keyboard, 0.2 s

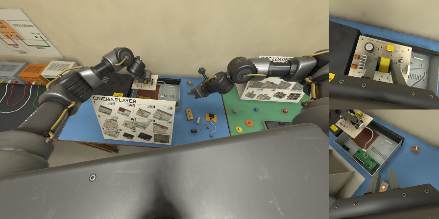R 157 526 406, -40 82 41, 71 0 70, 22. L -133 567 542, 5 89 46, 100 0 -10, 37. Base. Camera 701, 0 88 48, 100 0 0

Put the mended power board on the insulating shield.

L> d6 f27 s1 x37
